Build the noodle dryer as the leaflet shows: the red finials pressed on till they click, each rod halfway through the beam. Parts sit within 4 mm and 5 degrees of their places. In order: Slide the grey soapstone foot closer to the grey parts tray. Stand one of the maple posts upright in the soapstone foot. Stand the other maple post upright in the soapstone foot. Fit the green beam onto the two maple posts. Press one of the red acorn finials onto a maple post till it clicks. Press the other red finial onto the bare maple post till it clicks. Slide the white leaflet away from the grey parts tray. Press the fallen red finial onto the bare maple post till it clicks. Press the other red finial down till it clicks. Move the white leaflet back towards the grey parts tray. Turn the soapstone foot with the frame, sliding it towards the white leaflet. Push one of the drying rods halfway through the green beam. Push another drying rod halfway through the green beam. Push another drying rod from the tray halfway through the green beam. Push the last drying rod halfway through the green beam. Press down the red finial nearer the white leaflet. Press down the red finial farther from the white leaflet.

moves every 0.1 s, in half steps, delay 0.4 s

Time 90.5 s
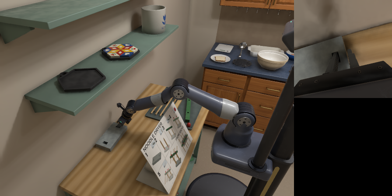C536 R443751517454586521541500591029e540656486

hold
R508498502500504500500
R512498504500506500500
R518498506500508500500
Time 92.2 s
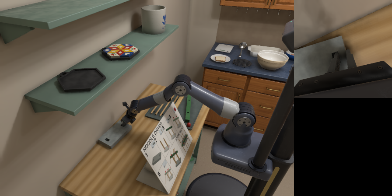C536 R454751521461588528558500582021e543650486

R571500508488530491500
R571500505488530491500
R571500501488530491500
R570500495489530493500
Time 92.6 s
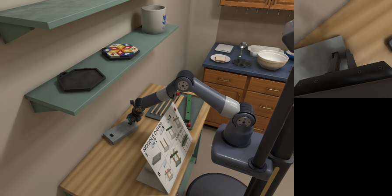C536 R467751524472591530573500568021e546644487

R567500491489530493500
R568500489490530495500
R562500486491528496500
R555500487493526497500
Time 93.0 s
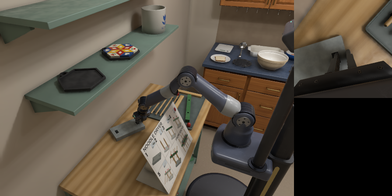C536 R480751525483595528586500551021e550638489

R545500489496520498500
R526500493496512498500
hold
hold
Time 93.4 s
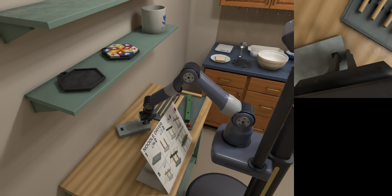C536 R493751522491597524594500533021e553633489

R507500500499502498510
R507500500499502498508
R503498501
hold
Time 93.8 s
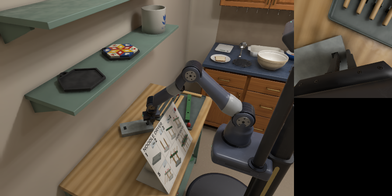C536 R498751521493597524597501525021e555631488

R502496499
R502488499
R500476500
R501462502
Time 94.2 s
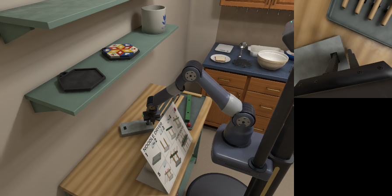C536 R498751521494597524597500524029e555631488

R504454502
R512456512502504499500
R522462524504508500500
R540474541509512499500
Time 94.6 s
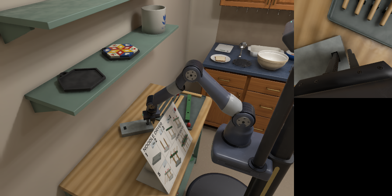C536 R498749521494597524597500524029e556630488

R556486557515518498500
R566492572518522498500
R571496576520522497508
R572498575520522497500
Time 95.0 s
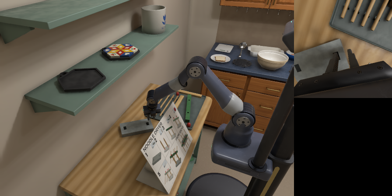C536 R500740524495597525598499521029e560624487

R573498577520522497500
R573496577520522497500
R573496577521524496500
R572496575520524495500
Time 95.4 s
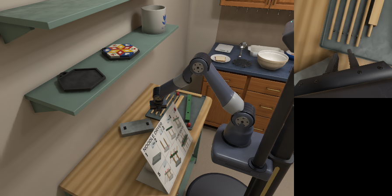C536 R514738538501593537600496506032e565621492

R573496577518524496500
R573496577520524497500
R574496574520522497500
R571496574520522497500
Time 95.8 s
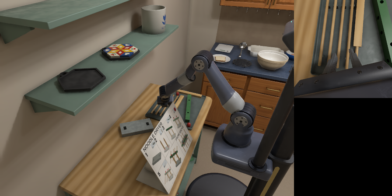C536 R529738555510586549599495488037e568621498

R570496572520522497500
R561496561517520497500
R546496544512514497500
R524498523509506499500
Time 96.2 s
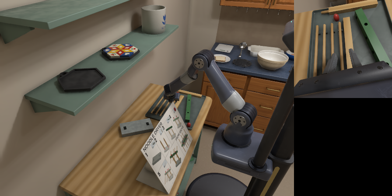C536 R545737572522578558595496470037e572624506

R510498508504502500500
hold
R499498498
hold
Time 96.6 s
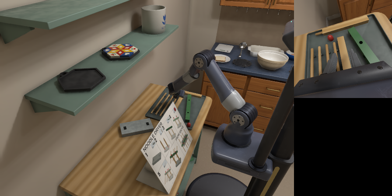C536 R558736585532571563590498456037e575627513

hold
R501500497
hold
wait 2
R501516506
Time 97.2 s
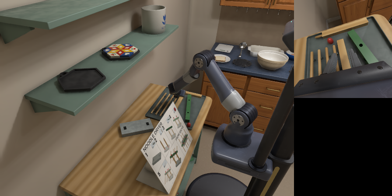C536 R559736587533570564589499455037e575627514

R501534513
R501544513501500502500
R502542511
R503538505
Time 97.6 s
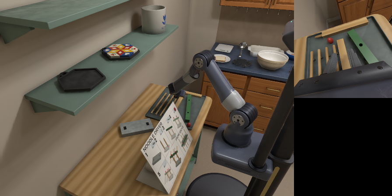C536 R558737587533570564589499455037e574627514

R503536501
R502528499
R502520499
R501510497
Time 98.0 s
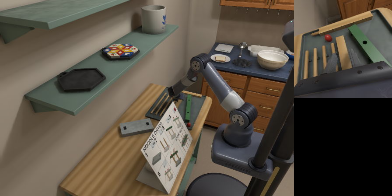C536 R559747589532570564589500455037e571635519

hold
hold
R503498501500498500481
hold
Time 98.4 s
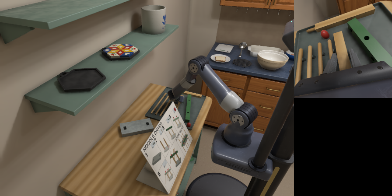C536 R558752589532570564589500455037e570639520

hold
hold
R502496499
R500480500
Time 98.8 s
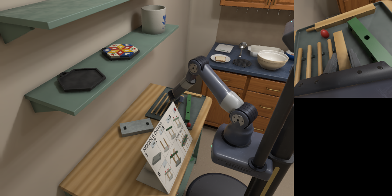C536 R558752589532570564590500456031e570639520

R500464500
R501456497
R502458499
R502472499
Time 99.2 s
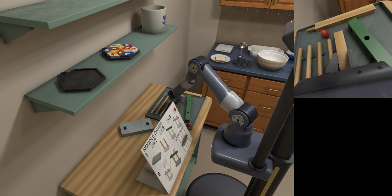C536 R559752589532570564590500456029e570639520

hold
hold
hold
R484490486495504508500
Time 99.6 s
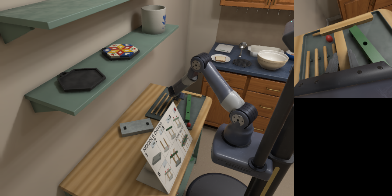C536 R558743590531570565590500456029e573633517

R469482472491508512500
R452474459485510518500
R441472450482512520500
R434470447480512524500
R432470443479512527500
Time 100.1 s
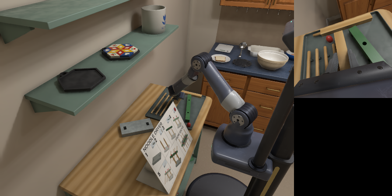C536 R557742588531571563589501455029e573631516

R432470443479514527500
R429472443480514524500
R428474444480514524500
R427474442479514527500
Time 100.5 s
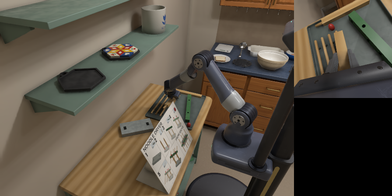C536 R543736577523584549584509446029e573624508

R429478443479514527500
R429478443479512527500
R428478444479512527500
R428480444479514527500
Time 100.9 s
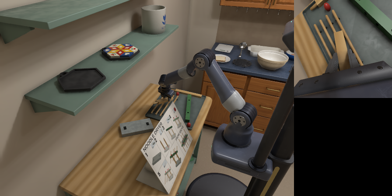C536 R529731566512592536576515437029e572622504

R428482444478514525500
R430484444478514525500
R428486444479514527500
R429488445479514527500
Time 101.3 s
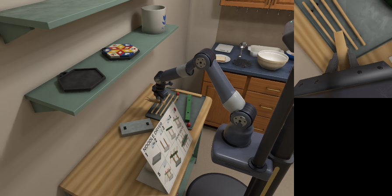C536 R513726553496598521566518428029e572620501

R429488445479514527500
R430490447479514527500
R431492446479512527500
R428492444479514527500
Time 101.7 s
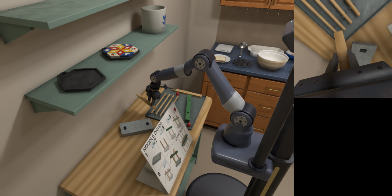C536 R497723541479597507555518418029e570620498

R429494445479514527500
R430496447481514526500
R431498449481514526500
R434502449480512524500
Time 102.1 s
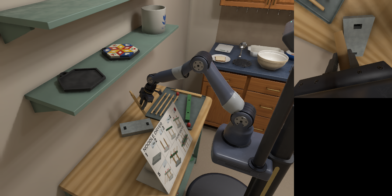C536 R481721528460592495543514411029e566622496

R447510460485510521500
R461518470489508516500
R478520483492506510500
R491520494
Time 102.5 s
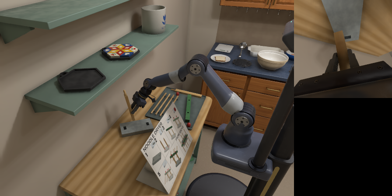C536 R465720516443581487531507405029e562626494

R499512498
R502504499
hold
hold
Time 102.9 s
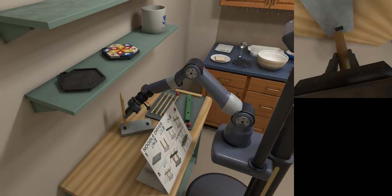C536 R455724509433572483525500403029e556631493

hold
R503498501499500503500
hold
R504502500
R505506497499498503500
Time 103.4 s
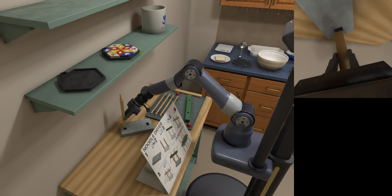C536 R455726509433572483525500403029e556632493

R503510498
R503512501
R503512501
R503514501
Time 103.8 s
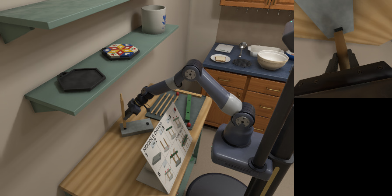C536 R455726509432571483525500403029e556632493

R502518499
R503528501
R500534500
R502520499
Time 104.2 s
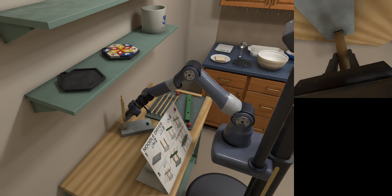C536 R455729509431570482526500403029e555633494

R502508499
hold
hold
R503502501500500500516
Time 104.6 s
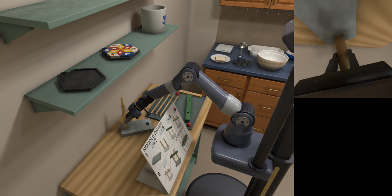C536 R455734509431570482526500403029e553636494

hold
hold
hold
R510492501
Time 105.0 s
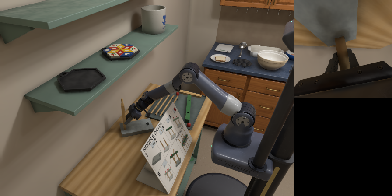C536 R455735509431570482526500403029e553637494

R522484505
R540478511499500498500
R555476518500502496500
R562480525499504491500
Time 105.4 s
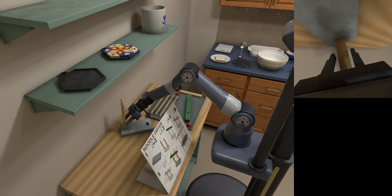C536 R455736509431570482526500403045e553637495

R569488532498506485500
R574496539497508476500
R575502545496512470500
R577508549496514467500
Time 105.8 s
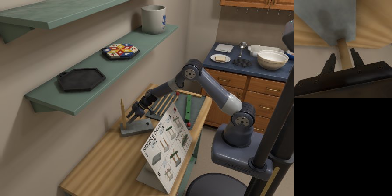C536 R464731512433572483525500403045e559629496

R578510551497514464500
R576508547497512464488
R580508549497514464500
R580508549497514464500
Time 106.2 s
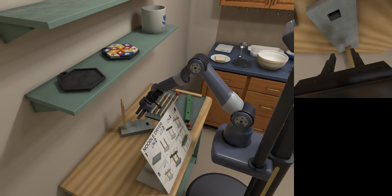C536 R478731519443581485518494402045e564625498

R580506549497514464500
R579506548497514464500
R579506548497514464500
R580506549497514464500
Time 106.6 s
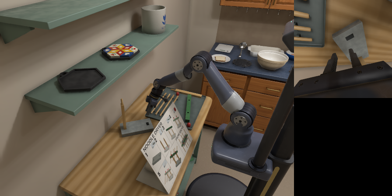C536 R497733532468594487504488401033e569624503

R579504548495512465500
R580504547495512465500
R580504547497514464500
R579504548497514464500
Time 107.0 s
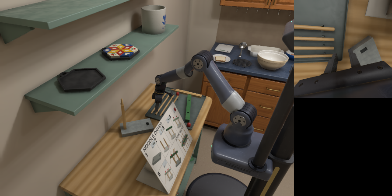C536 R514735542492599487490486401033e571626508

R579504548497514464500
R577502544498512466500
R577500544498512466500
R578500546497514464500
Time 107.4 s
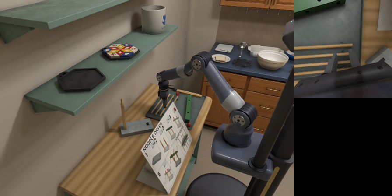C536 R529736552513598484478487403033e572630513

R577502544495514465500
R564502536497510472500
R551500530498508478500
R535498518499506484500
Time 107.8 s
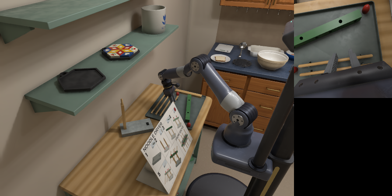C536 R545736562535591479466492406033e572637521

R516498507
hold
hold
B500499500
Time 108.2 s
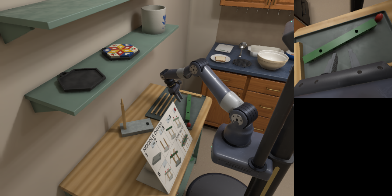C536 R560737571552581473456498410033e574647529

B500492500
B500480500
B500466500
B500454500
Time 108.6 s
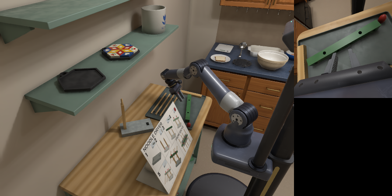C536 R561737572555579472455500411033e574648530

B499446501
B499442501
B499441500
B500447500
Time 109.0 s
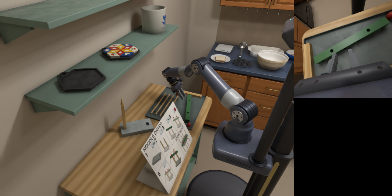C536 R567736584555579473455500410033e580648542

B500454500
B500464500
B500476500
hold
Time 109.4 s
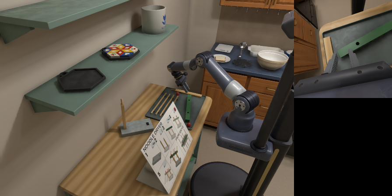C536 R578737604554579472456499410033e589648559

hold
hold
hold
hold
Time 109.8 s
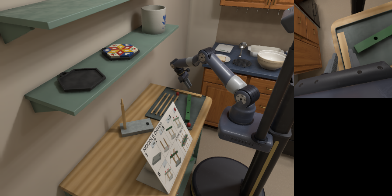C536 R584737617554579472455499410033e596648574

hold
R503502498
R507516496
R511530491
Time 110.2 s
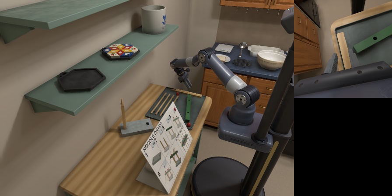C536 R583737616555579473456500410033e596648574

R513540490
R514542492501498497500
R509536495
R502526496500500500500
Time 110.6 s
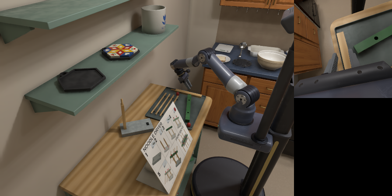C536 R584739616555579473456500410033e596648574

R502518499
R502514499
hold
hold
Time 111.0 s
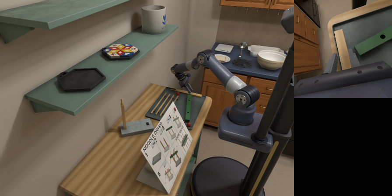C536 R586748614556578473456500410033e595652575

R499498494
R498498489
R496498486
R497500488
